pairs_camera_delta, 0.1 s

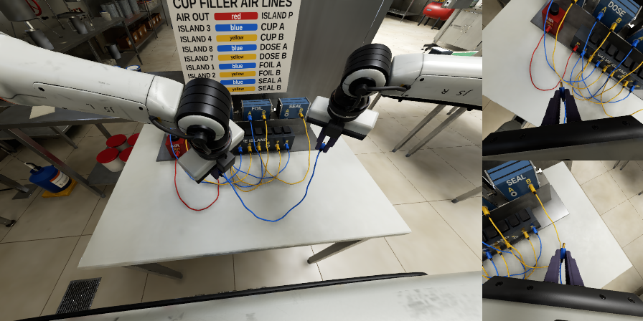R 252 -43 496, 19 39 90, 84 42 -36, 12. L -64 31 445, -7 36 93, 68 -67 31, 12. Base. Head -5 50. Camera 1369, 0 -64 -77

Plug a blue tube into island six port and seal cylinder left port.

R: position x=-4 y=-28 z=+21 rotation rx=+0.0 ry=-4.5 rz=-5.3 grip=-12 | L: position x=+44 y=-20 z=+24 rotation rx=+1.5 ry=+6.0 rz=+4.8 grip=-12 | base forward=+0 left=+0 turn_left=+0.0
